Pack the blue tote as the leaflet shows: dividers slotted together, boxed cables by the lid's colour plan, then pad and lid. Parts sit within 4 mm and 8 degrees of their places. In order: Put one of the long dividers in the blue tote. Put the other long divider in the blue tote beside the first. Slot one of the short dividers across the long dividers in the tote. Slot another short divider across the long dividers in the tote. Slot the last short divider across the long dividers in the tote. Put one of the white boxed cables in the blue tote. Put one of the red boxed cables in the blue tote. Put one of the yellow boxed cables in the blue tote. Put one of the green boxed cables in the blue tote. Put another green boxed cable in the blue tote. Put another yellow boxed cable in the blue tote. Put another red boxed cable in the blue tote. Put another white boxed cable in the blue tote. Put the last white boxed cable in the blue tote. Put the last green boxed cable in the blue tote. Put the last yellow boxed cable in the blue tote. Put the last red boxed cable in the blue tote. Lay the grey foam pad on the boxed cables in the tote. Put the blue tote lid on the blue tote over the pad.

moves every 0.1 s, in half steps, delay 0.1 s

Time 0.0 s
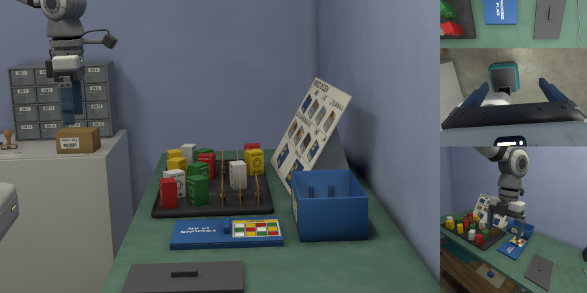C513 R422560591501600501508500400110e340476626

hold
B503500499
B510500497
B520500493
B529500489
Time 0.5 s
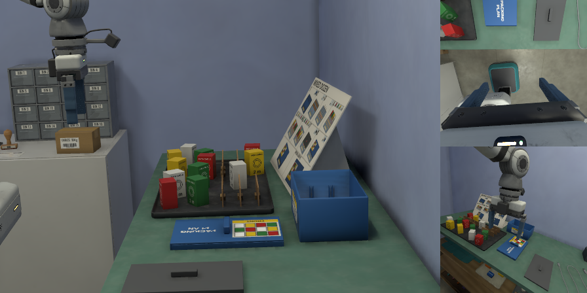C513 R424560591501600501508500400110e342476627

B537499484
B544499481
B548499479
B550499478
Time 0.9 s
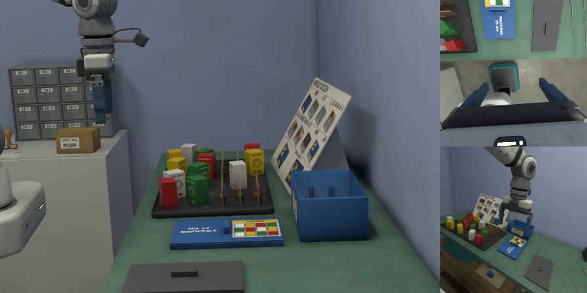C513 R440560589501600501505501400110e357476627

B549499477
B546498478
B540498480
B533498485
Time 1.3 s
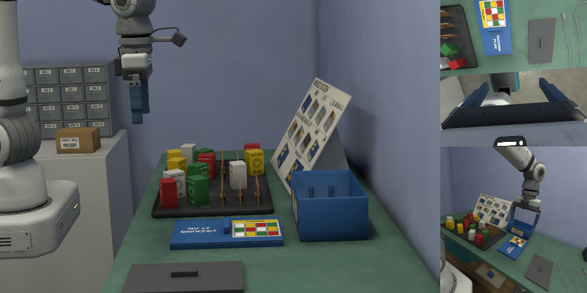C513 R459560585500600501500501400110e377476627

B524497490
B513497495
hold
hold
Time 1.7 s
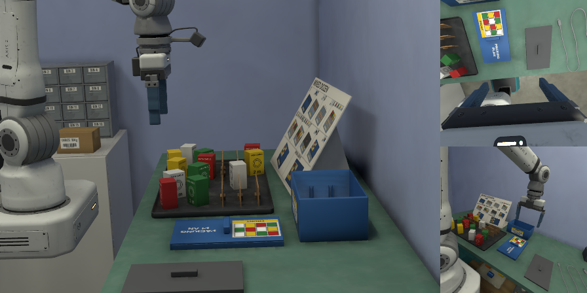C513 R466560583500600501497501400110e388476627

hold
hold
hold
hold
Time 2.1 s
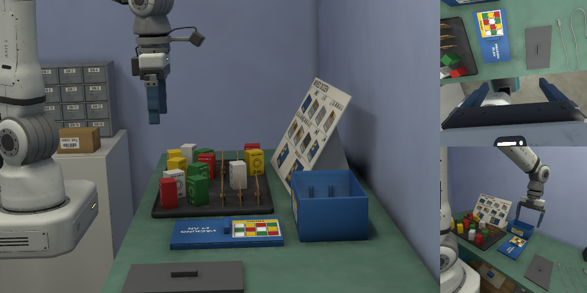C513 R466560583501600500497501400110e388476627

hold
R504506520500494500460 B500500500
R507512544500486500460
R510520573500476500460
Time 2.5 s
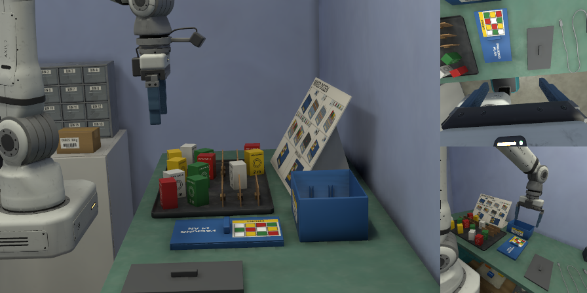C513 R467561585501600500500500400106e388476627

R514528593500470500460
R517532605500466500460
R518532609500466500460
R518532609502466500460
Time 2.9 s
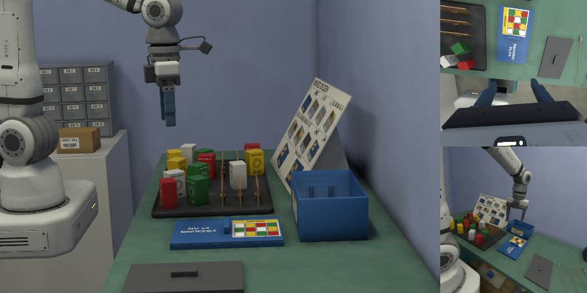C513 R469567606500600500523500403070e386476628

R517532607502464500460
R517532607502464500460
R516534609502466500468
R518532609502466500500
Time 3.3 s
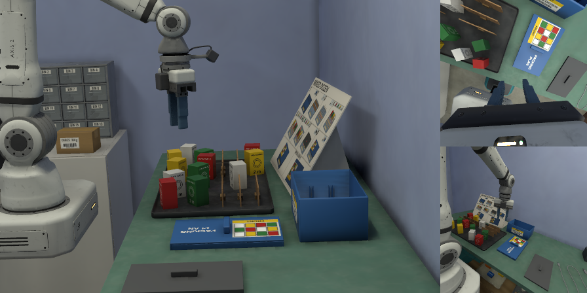C513 R473574629500600500547500412034e388476629

R518532609500464500500
R518532609502464500500
R518532609502466500500
R518532609502466500500
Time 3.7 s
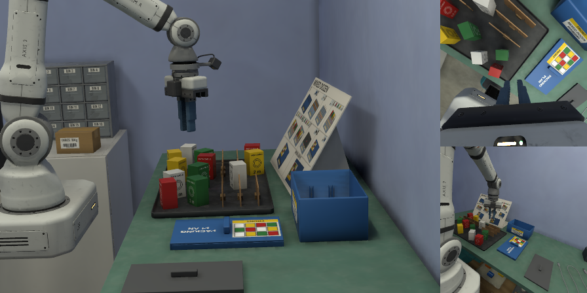C513 R476581652500600500568500427015e396477631

R518534609502464500500
R518534609502464500500
R519532608502466500500
R519532608500466500500
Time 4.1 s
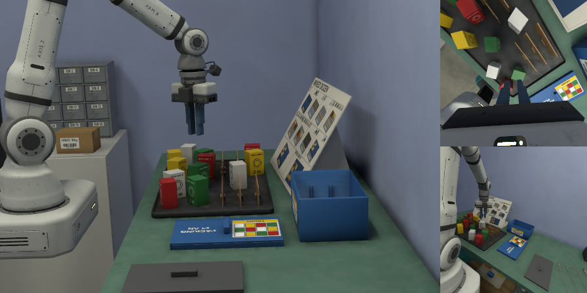C513 R479588675500600500585500447015e407479639

R518534609500464502500
R518534609502464502500
R518532609502466500500
R518532609502466500500
